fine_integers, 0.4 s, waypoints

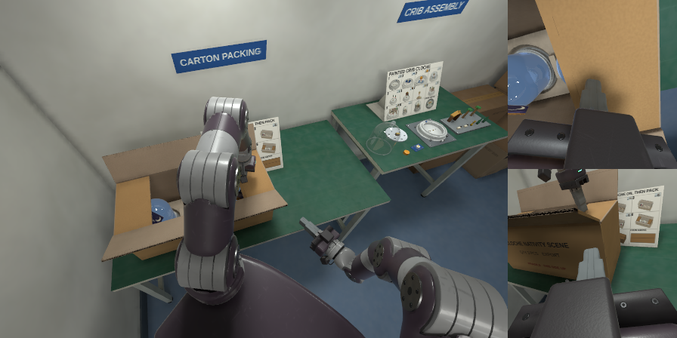R 401 99 278, 25 97 -7, 97 -25 -1, 0. L 450 405 282, 14 8 -99, 48 -88 0, 0. Base. Head 35 52. Camera 3 43 1057, 50 35 -79, 57 -82 0
40113,9885,27757,-14514,-11147,-13436,0,45027,40462,28201,-29941,-7636,-2469,0,0,0,0,6094,9091

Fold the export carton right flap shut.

40138,9963,27749,-14521,-11152,-13431,28,44780,41764,32009,-29892,-7540,-2650,35,-41,-52,-2,6070,9086
